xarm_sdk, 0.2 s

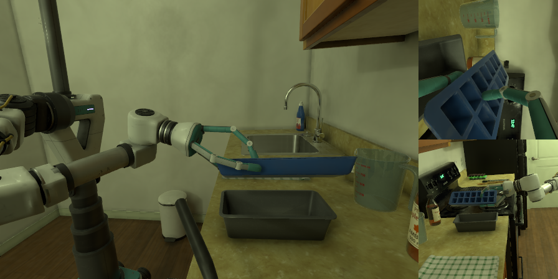R 730 -142 187, 97 3 -26, 23 -51 83, 66, tips 0 -52 201, -6 -2 192, -51 32 201. Base. Camera 781 -602 337, -32 92 -22, 95 32 -5
arm.set_servo_cartesian([729.8, -142.5, 187.0, 107.4, -30.1, 82.6])
arm.set_gripper_position(322)
arm.move_thumb(0.0, -52.3, 200.8)
arm.move_index(-5.8, -1.8, 191.8)
arm.move_middle(-50.7, 32.1, 200.7)
base.move(0.0, 0.0, 0.0)

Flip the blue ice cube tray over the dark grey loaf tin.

arm.set_servo_cartesian([729.7, -140.1, 181.6, 103.5, -13.8, 84.1])
arm.set_gripper_position(250)
arm.move_thumb(0.0, -32.2, 199.1)
arm.move_index(-18.3, -11.3, 184.0)
arm.move_middle(-29.0, 16.8, 199.6)
